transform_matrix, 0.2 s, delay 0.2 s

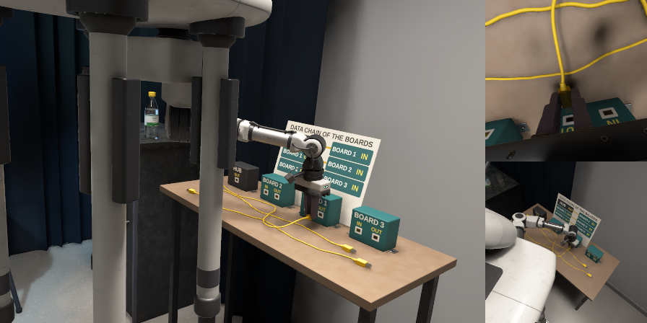R 665 -183 45, 7 -4 -100, 37 93 -1, 16. Camera -561 -591 499, 85 47 -23, 49 -87 7
matrix: -0.927 0.368 0.073 0.665 0.367 0.930 -0.036 -0.183 -0.081 -0.006 -0.997 0.045; gripper: 0.016

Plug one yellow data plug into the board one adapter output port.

matrix: -0.925 0.369 0.092 0.668 0.370 0.929 -0.006 -0.187 -0.088 0.028 -0.996 0.046; gripper: 0.000
